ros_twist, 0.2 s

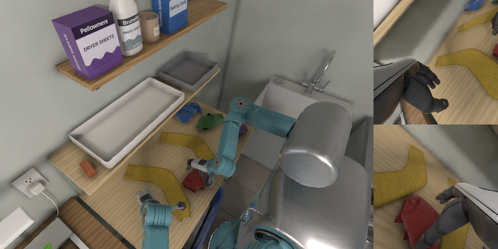R 409 20 918, 0 0 -100, 99 -15 0, 96, tips 15 -12 123, 21 106 124, 4 106 126. L 455 280 1013, 0 1 -100, -95 32 0, 37, tips 15 -21 124, 21 -73 125, 4 -73 125. Base. Camera 205 432 1787, 37 -55 -75, -81 -58 3

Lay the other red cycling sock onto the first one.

right_twist: {linear: {x: 0.000, y: 0.001, z: -0.064}, angular: {x: 0.00, y: 0.00, z: 0.00}}
right_gripper: {position: 0.096}
right_thumb: {thumb_x: 0.000, thumb_y: 0.000, thumb_z: 0.000}
right_index: {index_x: 0.000, index_y: 0.000, index_z: 0.000}
right_middle: {middle_x: 0.000, middle_y: 0.000, middle_z: 0.000}
left_twist: {linear: {x: 0.000, y: 0.000, z: 0.000}, angular: {x: 0.00, y: 0.00, z: 0.00}}
left_gripper: {position: 0.037}
left_thumb: {thumb_x: 0.000, thumb_y: 0.000, thumb_z: 0.000}
left_index: {index_x: 0.000, index_y: 0.000, index_z: 0.000}
left_middle: {middle_x: 0.000, middle_y: 0.000, middle_z: 0.000}
cmd_vel: {linear: {x: 0.000, y: 0.000}, angular: {z: 0.00}}
